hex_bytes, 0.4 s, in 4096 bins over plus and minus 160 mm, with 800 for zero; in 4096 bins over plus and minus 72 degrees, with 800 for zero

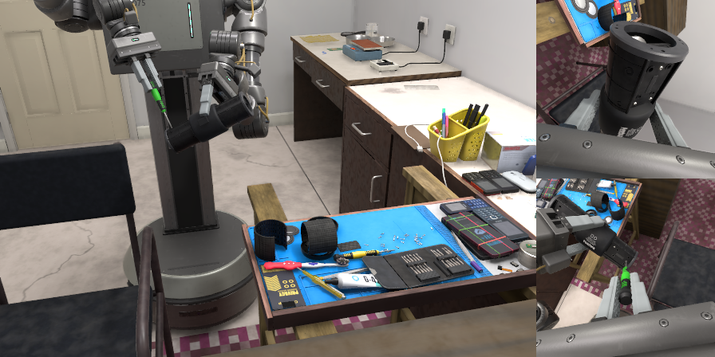R -280 307 1091, 42 81 -41, -71 1 -71, 16. L -138 376 1042, -12 65 -75, -36 -74 -57, 69. Camera 611, -1 46 89, 100 3 0

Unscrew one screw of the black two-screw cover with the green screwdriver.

80A7FD8168047FE804FFF8008008008008008008AD
